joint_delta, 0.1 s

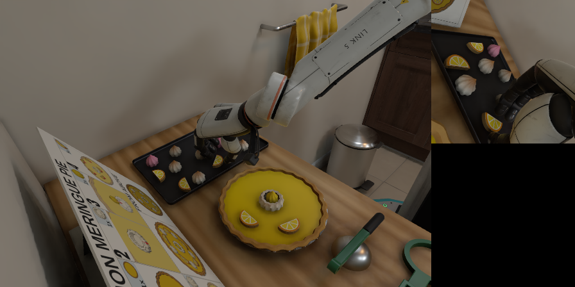R joints 35 45 81 130 -51 -91, 579 -535 890, -26 -22 -94, 32 -94 13, 30, tips 21 41 177, 30 92 178, 6 93 178, -18 93 172, -39 96 155. Torso joints 517. Camera 991 -122 1370, -56 -57 -60, -68 73 -6

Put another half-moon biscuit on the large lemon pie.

R500491503505499491501t500499500i500499500m500500500r500500500l500500500
